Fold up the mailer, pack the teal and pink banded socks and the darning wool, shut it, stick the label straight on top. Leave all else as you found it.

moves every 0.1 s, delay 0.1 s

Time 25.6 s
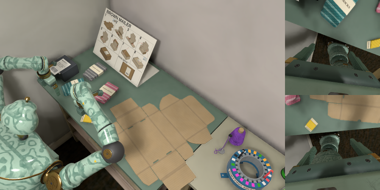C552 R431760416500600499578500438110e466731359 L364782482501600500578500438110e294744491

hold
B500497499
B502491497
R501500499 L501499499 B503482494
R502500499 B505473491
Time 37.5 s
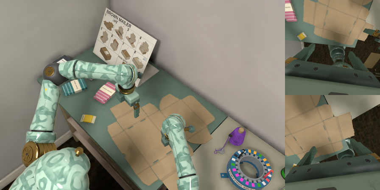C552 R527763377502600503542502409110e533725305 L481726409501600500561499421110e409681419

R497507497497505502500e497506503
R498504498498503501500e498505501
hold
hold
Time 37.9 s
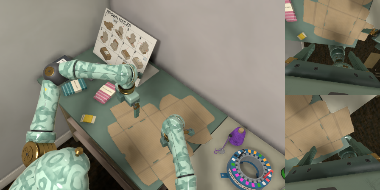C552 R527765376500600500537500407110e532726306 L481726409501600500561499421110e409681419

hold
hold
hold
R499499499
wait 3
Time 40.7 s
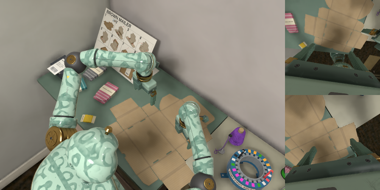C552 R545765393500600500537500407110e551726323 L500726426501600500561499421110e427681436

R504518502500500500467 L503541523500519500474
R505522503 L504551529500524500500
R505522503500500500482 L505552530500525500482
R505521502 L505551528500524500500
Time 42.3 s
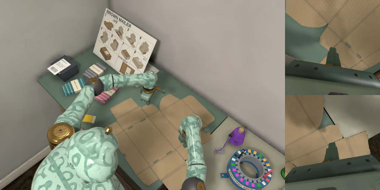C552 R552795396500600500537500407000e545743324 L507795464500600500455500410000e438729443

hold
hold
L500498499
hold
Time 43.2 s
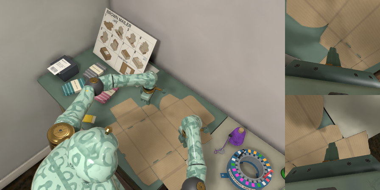C552 R552798396500600500537500407000e544744324 L507797465500600500456500410000e439730442

R500537501 L501536501e508515495
R500528500 L500528500
R499517499 L499517499
R500509499500500499500 L499509499
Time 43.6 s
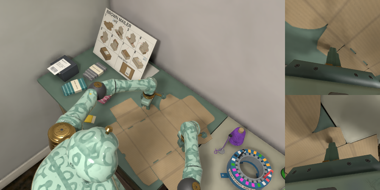C552 R552810397499600500537500407000e540749325 L507811465500600500456500410000e441736440

R500507499 L500506500
R500506500 L500506500
R500503500
hold
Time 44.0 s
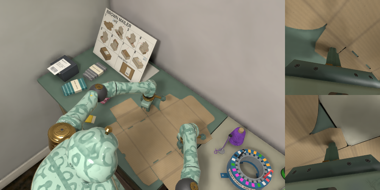C552 R552812397500600500537500407000e539750326 L507812465500600500456500410000e442737440

hold
R499504498500498500500 L495503495500499500500
R499505497500496500500 L490505490500497500500
R498506496500495500500 L486505486500495501500
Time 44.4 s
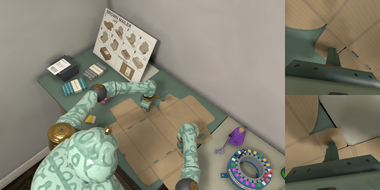C552 R552812397500600500540500408000e540750325 L505812463501600501458501409000e439737441

R498506495500494501500 L483505483499494501500
R497506494499493501500 L480506481499493501500
R496506493499492500500 L477506478499492501500
R495506493499491500500 L474506475499491501500
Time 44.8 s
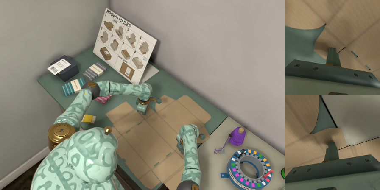C552 R551812395500600501547501412000e541751323 L499812457501600501466501406000e429735444

R493506493499491500500 L472506474499490502500
R492506493499490500500 L471506473499490502500
R491506494499490500500 L470506472499490501500
R489506495500490500500 L469506472499490501500
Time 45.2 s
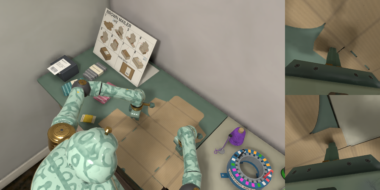C552 R549812393500600500560500420000e543753321 L488812446501600501480501402000e417734445

R488506495500490501500 L469506472499490501500e476495500
R487506496499490501500 L469506472499490501500
R486506497499490500500 L470506473499490502500
R485506497499491500500 L471505475499491502500
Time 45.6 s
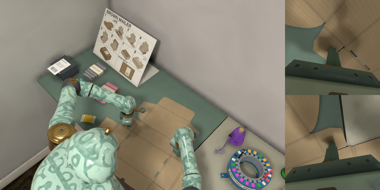C552 R544812391500600500571500430000e543754319 L475812435501600501496501400000e406731445

R485506497500491501500 L473505475499491501500
R486506498500492501500 L475505477499492501500
R487506498499494500500 L478505480499493501500
R488506498499495500500 L481505483499495501500
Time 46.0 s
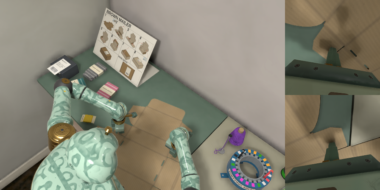C552 R539812391500600500580500439000e543755319 L465812426501600501508500400000e398731444

R489506498500495501500 L484505486499496501500
L490505492
R495503500500499501500 L496503498500499501510
R490491509504499503500 L505490507500502501509
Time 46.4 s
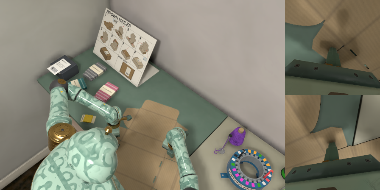C552 R536812391500600501583500444000e543756318 L460812421501600500513500401000e396731443

R482479521511498507500 L515478515499505501524
R473481535519496511500 L527480528499508501500
R464493546525494514500 L536491537499511500528
R460499551527494516500 L540497542499513500500
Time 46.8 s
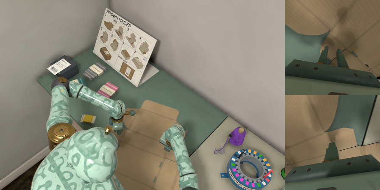C552 R524806405485595526584526453000e540759319 L471806433500600499502499400047e403729445

R461499551528494516500 L541498544499513500519
R466501543525495513500 L541497543499512500500e541500503
R474505532520496510500 L540496542500512499519
R485511518511498506500 L541496543500513499500
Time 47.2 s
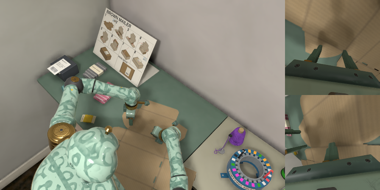C552 R510807424464576554579556474000e529767322 L490804451499600497482497402085e420730446

R495515506504500502500 L540498543500513500519
R499515500 L538499540500512500500
R500513499 L534501536501511499500
R500513498 L521509525501510499500
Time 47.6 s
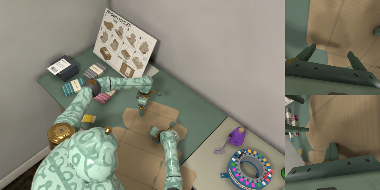C552 R509811426463573558578559477000e527768322 L505804467498600496466495406104e443734440

L507518513501508500500
L501515506
L500507502
hold
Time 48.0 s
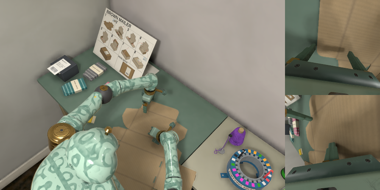C552 R509811426462572559577559477000e527769322 L508809471498600496458496409104e449737437

hold
hold
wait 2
L500501502
hold
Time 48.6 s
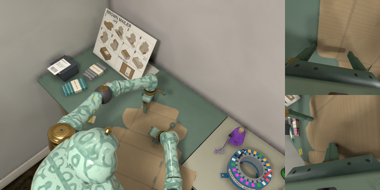C552 R509811426462572559577559477000e527769322 L508809471498600497458496409104e449737437

L501501501
hold
hold
L502503501500501500500
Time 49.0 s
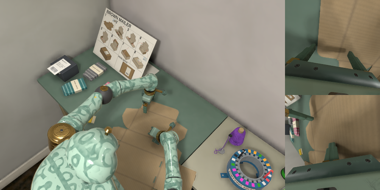C552 R509811426462572559577559477000e527769322 L508809472498600497458496409104e449737437

L505506502500502500500
L506507502
L506506502500501500500
L506506502500502500500
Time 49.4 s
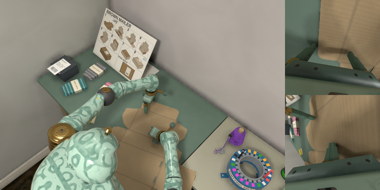C552 R509811426462572559577559477000e527769322 L511812472498600497456496410104e454739434

L505506501
L502504498
L499502495
L497502494
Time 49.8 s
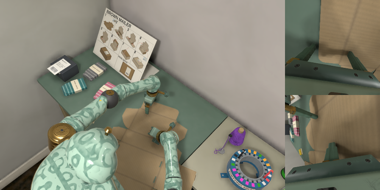C552 R509811426462572559577559477000e527769322 L512813471499600498455497411104e454739434

L497501493
hold
L499501498
hold
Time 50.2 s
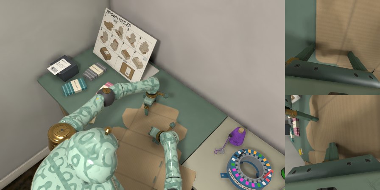C552 R509811426462572559577559477000e527769322 L511813470499600498455498411105e452739435

hold
hold
L499500499498501499500
L499495498494500490500
L499489497492498483495
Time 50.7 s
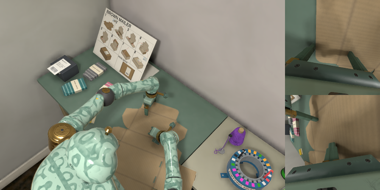C552 R509811426462572558577559477000e527769322 L511811470509599493455498411105e447739437

L500482494493493488500
L502479489496489498479e486488507
L501478487500493505500e495482505
L497481481502501508475
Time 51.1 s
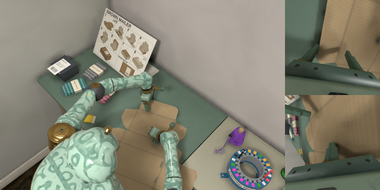C552 R509811426462572558577559477000e527769322 L511803468514599493466498406085e439734442

L494484480504505509500
L492493476503507510478
L493497478500505508500
L493501481499502505491
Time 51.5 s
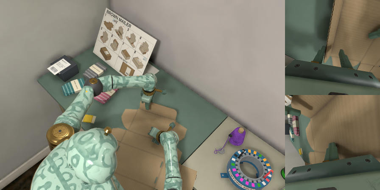C552 R509811426462572558577559477000e527769322 L508796461502600501460502408044e437729443

L493503483
L493507486499501500492
L497515496503501499500
L502520506507500497487
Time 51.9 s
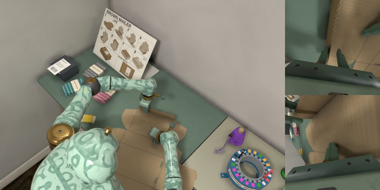C552 R509811426462572558577559477000e527769322 L505799456502600504459504409028e434730444

L504516509511500496500
L503509509513500495484
L503504509513500494500
L502503506511500495500
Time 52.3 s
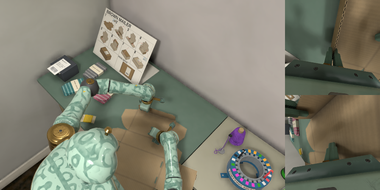C552 R509811426462572558577559477000e527769322 L507802460510597523461525411003e431731444

L501503505506501497500
hold
hold
hold
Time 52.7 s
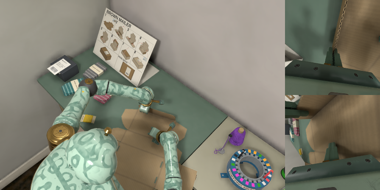C552 R509811426462572559577559477000e527769322 L507802460512596526462529412003e431731444

R504499494 L501503505502501499500
R507487488 L501502505503501499500
R512488479498501500500 L499497502505501498500
R513493474498503502500 L498490495506501498500
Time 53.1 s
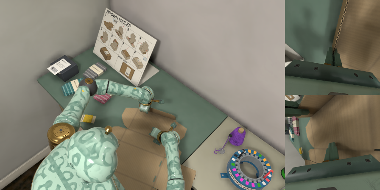C552 R511807421463573557577558475000e531770317 L508801461513595529462532413003e430731445

R514498470497504502500 L503488496508502497500
R514499470497503502500 L509492500509503497500
R515499471498503503500 L516497505510504496500
R515499472498504503500 L522500508510505496500
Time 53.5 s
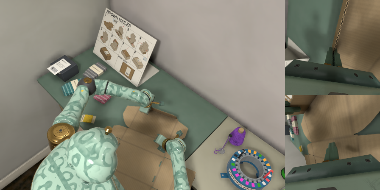C552 R518806408464574557574560469000e538773305 L511798460520589540461545420003e430731444

R514500471497504502500 L527500510507507497500
R514500471497503502500 L530499511504507499500
R514499471498503503500 L532499512502507499500
R514499471498503503500 L533499512502508499500e525500492
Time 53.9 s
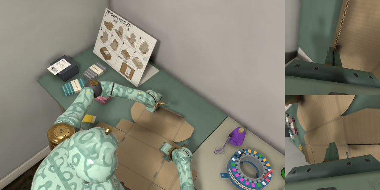C552 R524806395464574557570562463000e543774292 L525798465527586542454550427003e439733442

R514499472497503502500 L532498512502508499500
R514500472497503502500 L532498512502508499500
R514500471498504503500 L531497510502508499500
R514499471498504503500 L530494509503507498500
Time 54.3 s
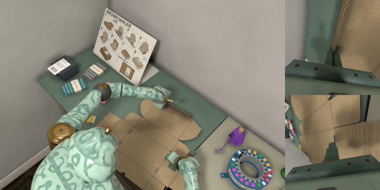C552 R530805383465575556565563457000e547773280 L539797470533585540445552434003e450734437

R514499471498503502500 L527493507502506498500
R513500474498503502500 L523493506502506498500
R508499484 L517493505502505498500
L512494503502503499500
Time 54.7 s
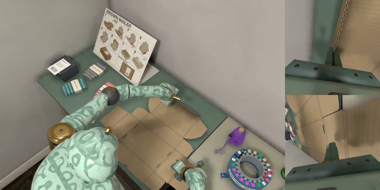C552 R535805372465575556561564453000e549771269 L549794472539584539441555441002e459734432

L508494502501502499500
R499502500 L504494501
R499509500 L502496500
R499516500
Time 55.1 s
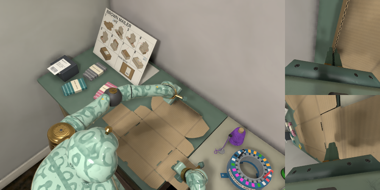C552 R535807372465575556561563453000e548772269 L551792473540583538440555442002e461734431

R500518500e492510501 L500499500501500500500
R500516499e492509500
R500511499499500500500
R500510499
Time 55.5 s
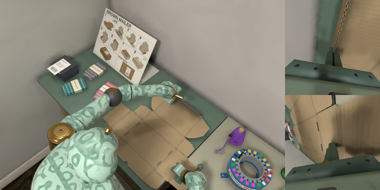C552 R535811372465574557561564454000e546774270 L551792472540583539440556442002e461734431

hold
hold
L498484498500500501500
L494465494
L489451489499501501500e482472516
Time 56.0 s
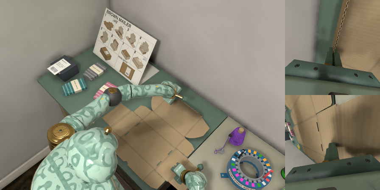C552 R535811372464574557560565453000e546774270 L550785471539584538440555442002e458730433

L484445484498501502500e478467516
L478442477
L476447475499501501500
L484468484
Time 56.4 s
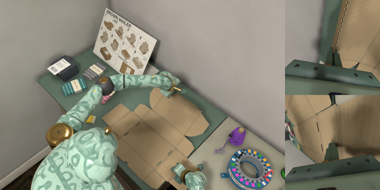C552 R535811372464574557560565453000e546774270 L542764464537585537439553441003e448717440

L495488495499501500500
hold
hold
hold
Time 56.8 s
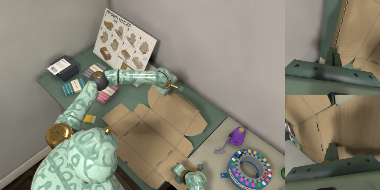C552 R535811372464574557560565453000e546774270 L539758461536586536438551441003e446715440

hold
R501509498 L502499500
R502509496 L505499498 B500502502
R505509493498501499500 L508499495 B499504503
R507509491 L511499493500502499500 B499506505
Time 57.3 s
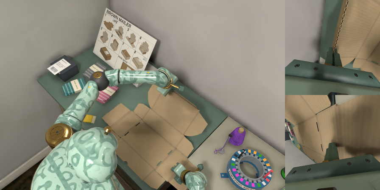C552 R535811372464574557560565453000e546774269 L539758461536586536438551441003e447715440

R509509488498501498500 L513499490 B499508507
R511509486499502498500 L516499488500502499500 B498510508
R513509484499502499500 L519500486500503499500 B498512509
R514509482498502499500 L521499484 B498513510
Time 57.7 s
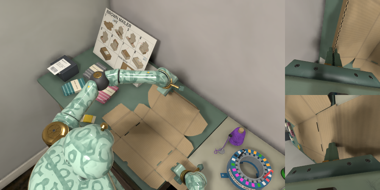C552 R535811372464574557560565454000e545773269 L539758461536586536438551440003e447715440

R515509481498502499500 L523499483501503499500 B498514511
R516509480498502499500 L524499483501503499500 B497515512
R517509480498502499500 L524499482500503499500 B497515512
R516509479498502499500 L524499482500503499500 B498515512
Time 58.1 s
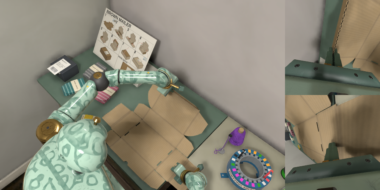C552 R535811372464574557560565454000e542770270 L539758461537586536438551440003e447715439

R516509479498503499500 L524499482501503500500 B498515512
R516509480 L524499483501503499500e519497486 B497515512
R515509481498502498500 L522499484501503499500 B497514512
R513509483498502498500 L520498485 B498513511
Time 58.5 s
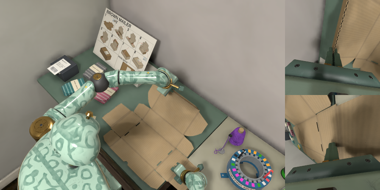C552 R535811372465575557561564453000e540766270 L539758461537586536438551440003e447715437

R512509484498502499500 L518499487501502500500 B499511509
R510509487 L516499489501502500500 B499510508
R508509489499501500500 L513499492501502499500 B499508507
R506509492499501499500 L510499494 B499506505
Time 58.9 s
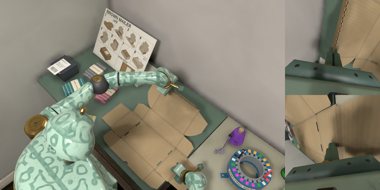C552 R535811373464574557561565454000e538764271 L539758461537586535438551440003e447715435

R504509495498501499500 L507500497501501500500 B499504503
R502509497 L504500499
R500509498
hold
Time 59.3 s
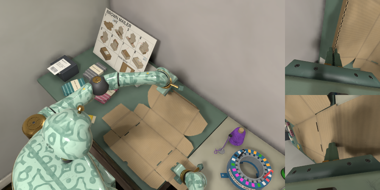C552 R535811373465574556561564453000e538763271 L539758461537586536438551440003e447715433

hold
R501505500499500500500 L486481485499500502500
R501509500499500499500 L471464470497500504500
L460460460495501504500
L455466455494501505500e468468518
